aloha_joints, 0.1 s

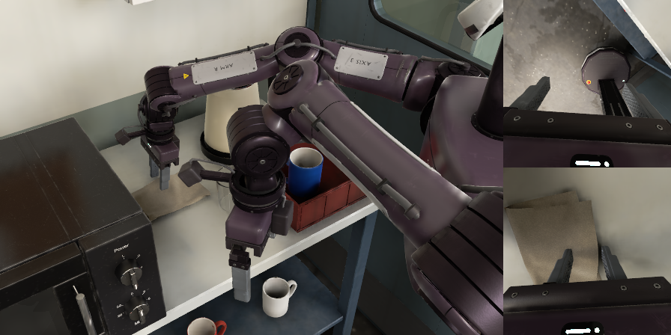R joints 96 15 -128 38 -63 31 76, 685 -247 25, 10 5 -99, 69 -72 4, 43. L joints 162 39 -128 122 -76 51 153, 369 181 292, -1 0 -100, -13 -99 0, 110. Torso joints 732. Camera 288 661 866, 14 -76 -64, -98 -19 1
[2.824, 0.680, -2.232, 2.137, -1.320, 0.886, 2.679, 1.00, 1.671, 0.261, -2.225, 0.661, -1.102, 0.540, 1.334, 0.39, 0.732]

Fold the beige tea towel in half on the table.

[2.824, 0.680, -2.232, 2.136, -1.320, 0.886, 2.679, 1.00, 1.655, 0.260, -2.207, 0.647, -1.109, 0.524, 1.321, 0.39, 0.732]
